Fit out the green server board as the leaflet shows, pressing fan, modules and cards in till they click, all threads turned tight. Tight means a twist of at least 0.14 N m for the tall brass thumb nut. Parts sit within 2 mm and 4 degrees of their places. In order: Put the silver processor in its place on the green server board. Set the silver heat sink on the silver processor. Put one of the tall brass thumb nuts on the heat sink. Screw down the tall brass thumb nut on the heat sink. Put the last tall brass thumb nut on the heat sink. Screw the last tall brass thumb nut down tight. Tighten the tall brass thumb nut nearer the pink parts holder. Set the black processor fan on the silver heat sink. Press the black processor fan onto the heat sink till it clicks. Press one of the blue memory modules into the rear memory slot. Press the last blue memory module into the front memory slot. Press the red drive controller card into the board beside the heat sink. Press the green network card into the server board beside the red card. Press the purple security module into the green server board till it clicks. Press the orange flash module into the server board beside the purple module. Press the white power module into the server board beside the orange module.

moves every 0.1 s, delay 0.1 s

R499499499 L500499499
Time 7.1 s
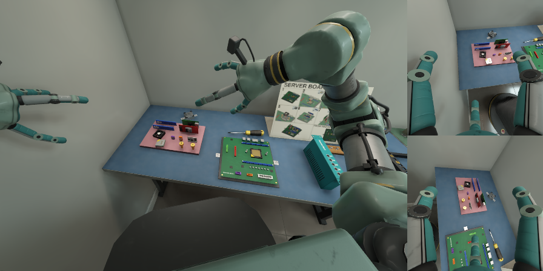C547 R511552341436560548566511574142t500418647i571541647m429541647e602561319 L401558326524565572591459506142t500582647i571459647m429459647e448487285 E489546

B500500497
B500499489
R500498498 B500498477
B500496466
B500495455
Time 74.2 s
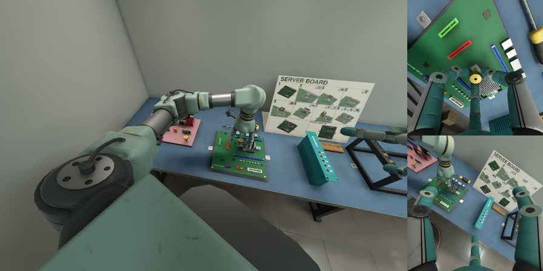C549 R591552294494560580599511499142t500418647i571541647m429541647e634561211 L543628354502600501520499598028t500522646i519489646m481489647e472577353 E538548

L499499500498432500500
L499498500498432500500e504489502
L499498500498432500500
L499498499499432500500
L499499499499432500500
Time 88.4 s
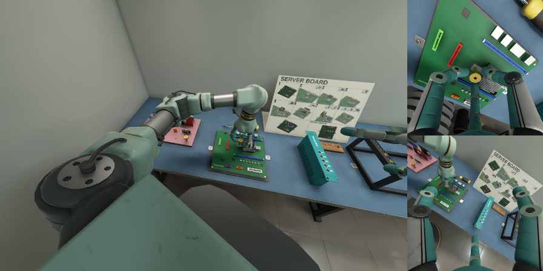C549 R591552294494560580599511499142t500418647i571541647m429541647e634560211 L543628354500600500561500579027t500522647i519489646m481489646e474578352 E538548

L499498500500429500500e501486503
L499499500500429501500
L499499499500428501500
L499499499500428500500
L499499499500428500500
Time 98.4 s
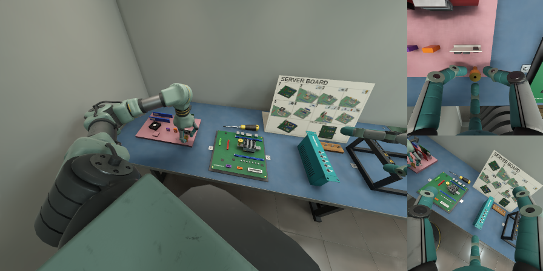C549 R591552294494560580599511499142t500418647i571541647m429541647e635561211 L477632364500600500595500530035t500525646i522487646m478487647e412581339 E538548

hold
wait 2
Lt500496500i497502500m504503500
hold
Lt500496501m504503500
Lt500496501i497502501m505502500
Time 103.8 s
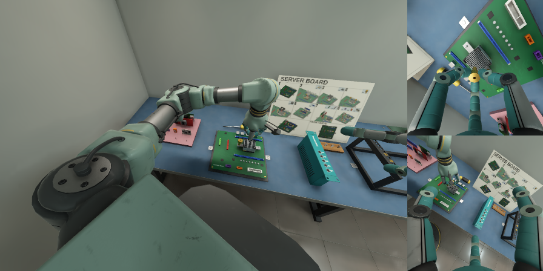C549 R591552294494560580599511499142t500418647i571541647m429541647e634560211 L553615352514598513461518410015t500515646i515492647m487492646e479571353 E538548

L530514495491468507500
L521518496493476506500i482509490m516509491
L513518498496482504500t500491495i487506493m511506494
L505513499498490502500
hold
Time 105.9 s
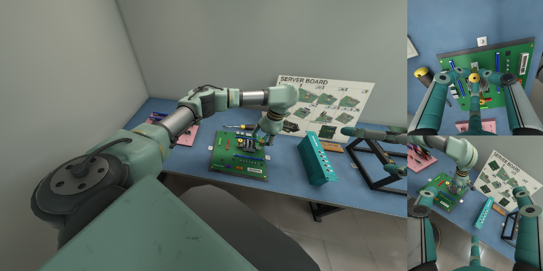C549 R591552294494560580599511499142t500418647i571541647m429541647e634560211 L567624349499600500514500401016t500515646i515491646m487492646e496570347 E538548

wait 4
L499499499
L499499499501500500500
L499500499
L499500498502500500500
L499500498502500500500
hold
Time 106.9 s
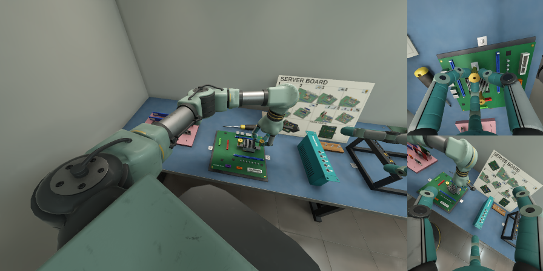C549 R591552294494560580599511499142t500418647i571541647m429541647e634560211 L567624349499600501514501401016t500515646i515491646m487492646e496570347 E538548

L498500500
L498502500
L498504500
L499505500
L499505499
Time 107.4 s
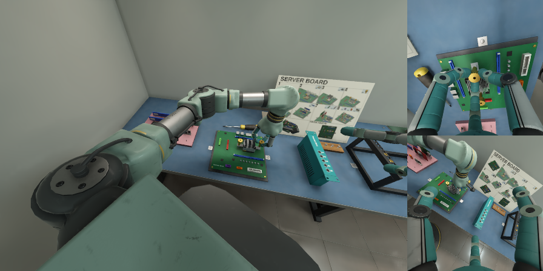C549 R591552294494560580599511499142t500418647i571541647m429541647e634560211 L567625349499600502513503401016t500515646i515491646m487492646e496570347 E538548

L499505499
hold
hold
hold
L499500499500523501500t500490496i487508493m513508493
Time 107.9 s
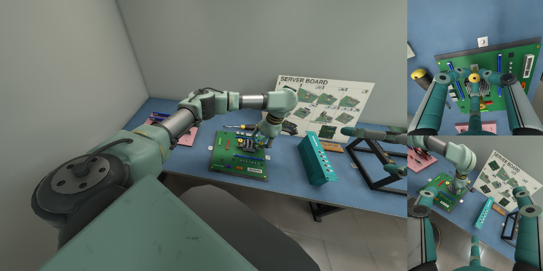C549 R591552294494560580599511499142t500418647i571541647m429541647e634560211 L567627349499600502514502401016t500515646i515491646m487492647e497572347 E538548

L499500499500546501500i486508493
L499499499499564501500t500489495m514508492e504516494
L499499499499570501500t500488494i485510491m516509491
L499500499499572501500t500486493i483511490m518509489
L499499499500573501500t500485492i482512488m520510488
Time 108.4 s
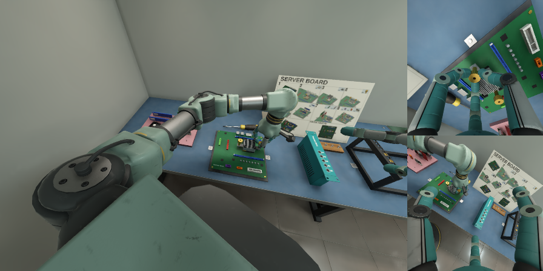C549 R591552294494560580599511499142t500418647i571541647m429541647e634560211 L567627349499600502455502411016t500515646i514491646m486493647e497575346 E538548

L499499499500573501500e505517492
L499499498500572502500
L499499498499572502500
L499499498499572502500e507516490
L499499498499573501500
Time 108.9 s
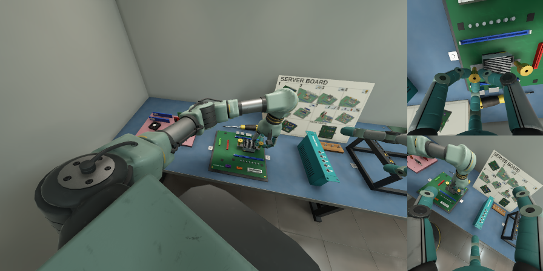C549 R591552294494560580599511499142t500418647i571541647m429541647e634560211 L567628349499600503401500483015t500514646i514491646m486493646e498581343 E538548

L498499498499573501500
L498499498499573501500
L498499498500572502500i483513489m521509488
L498499498500572502500e504503497
L498499498500572501500
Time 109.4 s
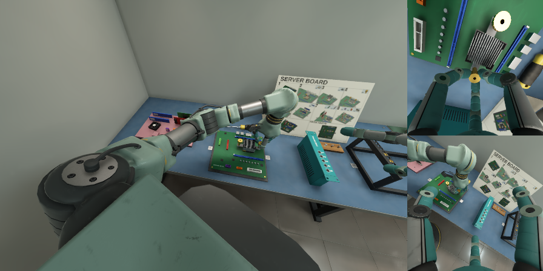C549 R591552294494560580599511499142t500418647i571541647m429541647e634560211 L567628350499600502444498583015t500515646i514491646m486493646e499587340 E538548

L498499498499573501500e501499500
L497499498499573502500
L497499498499573502500e502499499
L497499499499572502500
L497499499499572501500e502500499
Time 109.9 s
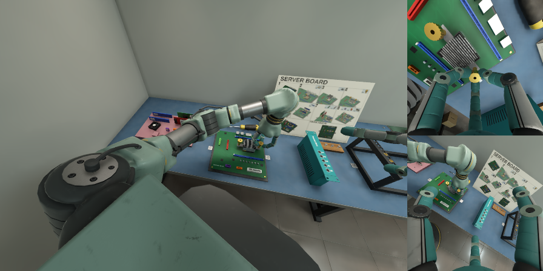C549 R591552294494560580599511499142t500418647i571541647m429541647e634560211 L567628349499600502543498590015t500515646i514492646m487493646e500587340 E538548

L497499499500572501500e501501499
L497499500500573501500e501501499
L497499500500573501500e501499500
L497499500499572502500
L498499500499568502500t500488494i485508492m514507492
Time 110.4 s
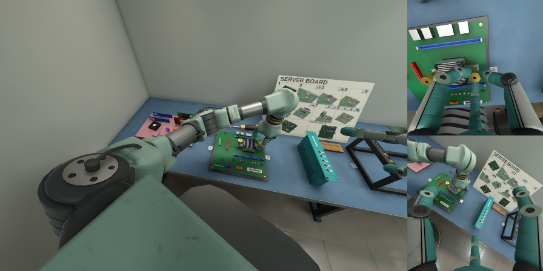C549 R591552294494560580599511499142t500418647i571541647m429541647e634560211 L567628349499600502600500508015t500515646i515493646m488493646e499587340 E538548

L498499500500550501500t500496499i495503498m505502498
L498499500500529500500t500501500i501500500m499500500
L498499500500512500500t500502500i502499500m498499500
Lt500503500i503499500m498498500
Lt500504500i504498500m497498500
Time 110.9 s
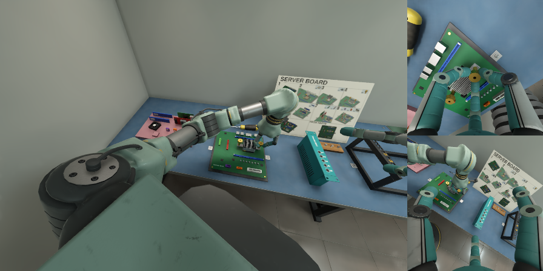C549 R591552294494560580599511499142t500418647i571541647m429541647e634561211 L567628349499600502584502446019t500517647i516491647m485492646e500589339 E538548

Li503499500
Li501499500m497499500
Lt500501500m498499500
L499498499500488499500
L499498499501467499500t500501500i500499500m499499500
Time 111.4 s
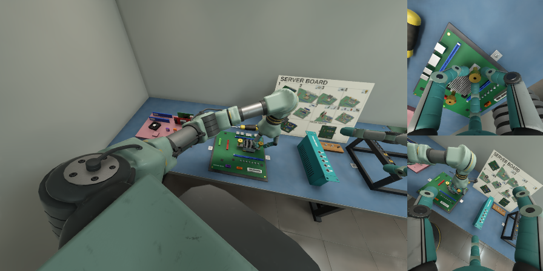C549 R591552294494560580599511499142t500418647i571541647m429541647e634561211 L567628349499600502584502446026t500521647i519490647m482490646e500589339 E538548

L498498500501447499500
L498498500501436499500
L498498500500432498500e497488507
L499498499501431498500
L498499499501431498500
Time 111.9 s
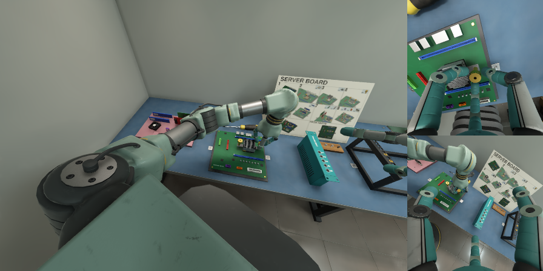C549 R591552294494560580599511499142t500418647i571541647m429541647e634561211 L567628349499600503599501510028t500522647i519489647m481489646e499584342 E538548

L498498500501431499500
L498499500500431499500
L499498500500431498500e502490503
L499499500501430498500
L498498500501430498500
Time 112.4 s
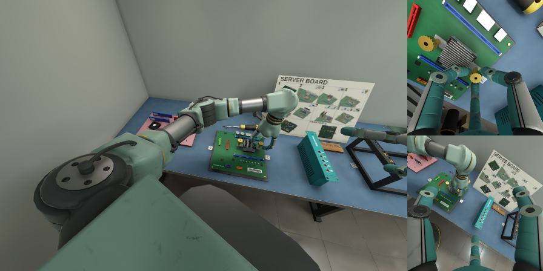C549 R591552294494560580599511499142t500418647i571541647m429541647e634560211 L567628349499600502546498589028t500522647i519489647m481489646e497578344 E538548

L498498500501431499500
L498498499500431498500
L499499499500431498500
L499498499500431498500
L499498499500431499500
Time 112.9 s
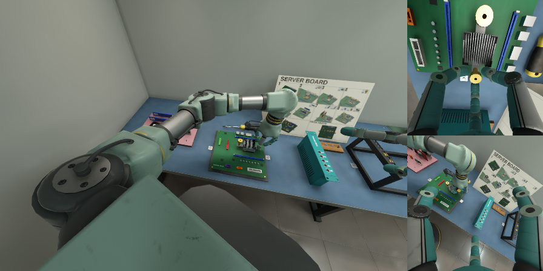C549 R591552294494560580599511499142t500418647i571541647m429541647e634560211 L567628349499600503450497586028t500522647i519489647m481489646e496573346 E538548

L499498500501430499500
L498499500501430499500
L498499500501431498500e502491501
L498498500501431498500
L499498499500431498500
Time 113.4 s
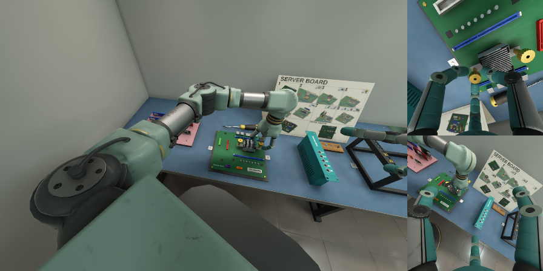C549 R591552294494560580599511499142t500418647i571541647m429541647e634560211 L567628349499600503400499504028t500522647i519489647m481489646e497566348 E538548

L499498500500431498500
L499499499500431498500
L498499499501431499500
L498498499501430499500
L499498499501430499500
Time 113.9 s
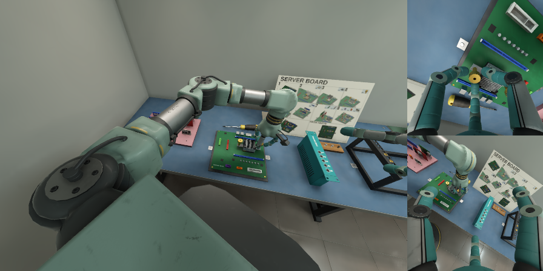C549 R591552294494560580599511499142t500418647i571541647m429541647e634560211 L567628349499600502442501419028t500522647i519489647m481489646e497561348 E538548

L499498500501431498500
L499499500500440498500t500494500i495502500m504502500
L499499501498455498500
L499498501497472498500t500494500i495503500m504502500
Lt500494500i495503500m504503500
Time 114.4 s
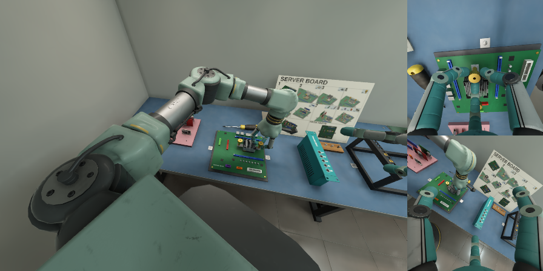C549 R591552294494560580599511499142t500418647i571541647m429541647e634560211 L567628349499600502528502404022t500518647i517490647m483490647e498554348 E538548

Lt500499500i495503500m504503500
L499499500t500496498i495503498m504503498
L499499500500513500500t500490495i488507493m511506494
L499499500500535500500t500484491i482510488m517510489
L499499500500555500500t500483491i481511487m519510488
